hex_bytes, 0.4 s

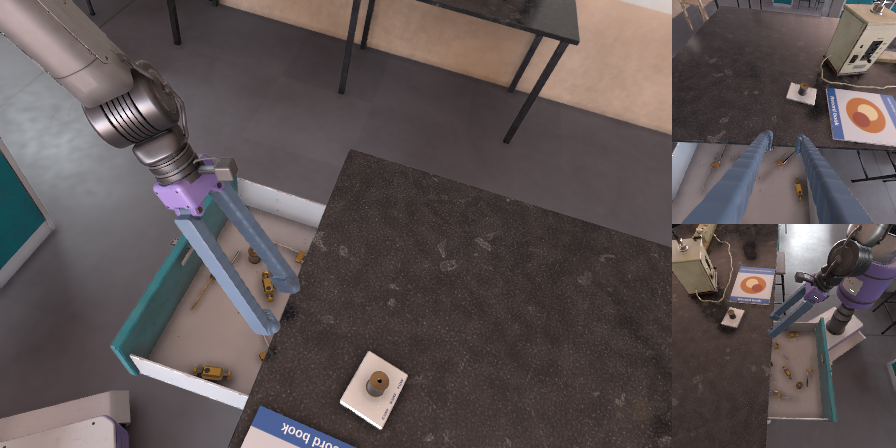R -13 738 366, 47 86 -20, -36 -2 -93, 62. Camera 1703, 11 80 60, 99 -13 0

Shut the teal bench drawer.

3A96DE65681F80C7DBAD1
